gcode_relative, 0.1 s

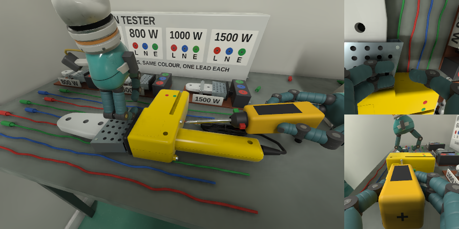R 409 -125 89, -13 98 -15, 99 13 0, 35, tips 0 -26 145, 12 26 146, -12 26 146. L 414 168 59, 27 -1 -96, 96 6 27, 19, tips 0 19 130, 12 -18 131, -12 -17 131. Base. Head 14 40. Camera 190 20 245, 75 18 -64, 23 -97 0

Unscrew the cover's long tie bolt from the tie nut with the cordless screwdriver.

T1 G91 G1 X-0.2 Y1.7 Z-0.2 A0.0 B0.0 C0.0 S20.0
T2 G91 G1 X0.0 Y0.0 Z0.0 A0.0 B0.0 C0.0 S32.7
